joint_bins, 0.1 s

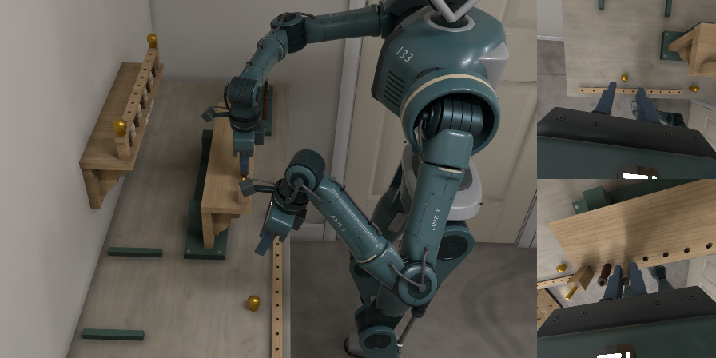R joints 80 3 -87 78 79 -91 75, 452 62 198, 0 0 -100, 1 -100 0, 14. L joints 10 35 9 129 44 -115 9, 397 329 224, 35 -5 -94, -17 -99 -1, 36. Torso joints 484. Base. Camera 376 1169 1094, 1 -77 -64, -100 -3 2

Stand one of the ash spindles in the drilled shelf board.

126 128 127 127 127 130 128 1 128 128 128 128 128 128 128 83 128 128 128 128
